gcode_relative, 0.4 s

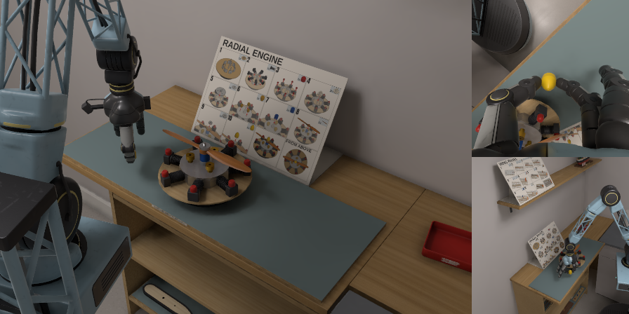R 540 73 992, 0 0 -100, 89 45 0, 24, tips 0 -28 175, 30 96 176, 0 20 178, -30 96 176. Base. Camera -526 -553 1844, 77 24 -59, 31 -95 1

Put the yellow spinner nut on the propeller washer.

G91 G1 X3.1 Y-51.5 Z57.2 A0.4 B0.0 C22.0 S9.4
